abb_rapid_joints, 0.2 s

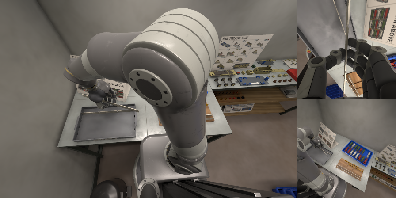R joints -61 14 -8 112 -25 63 63, 378 363 196, 13 -7 -99, 91 -38 14, 0, tips 0 -12 176, 30 10 178, 0 10 178, -30 10 178. Torso joints 695. Base. Head -5 57. Camera 10 151 770, 54 -4 -84, -8 -100 0
MoveAbsJ [-60.9,14.2,-8.3,111.5,-24.6,62.6,63.0], vmax, fine, tool0;
g_MoveTo 0.0;
Set_thumb [0.0,-12.2,175.5];
Set_index [30.3,9.7,178.0];
Set_middle [0.0,9.8,178.0];
Set_ring [-30.3,10.0,177.9];
Set_torso [694.8];
Set_base [0.0,0.0,0.0];
Set_head [-4.6,57.4];

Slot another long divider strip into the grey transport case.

MoveAbsJ [-59.9,18.7,-4.9,113.9,-21.0,51.7,55.4], vmax, fine, tool0;
Set_thumb [0.0,-6.1,172.8];
Set_index [30.3,6.9,177.0];
Set_middle [0.0,6.8,176.5];
Set_ring [-30.3,6.8,176.4];
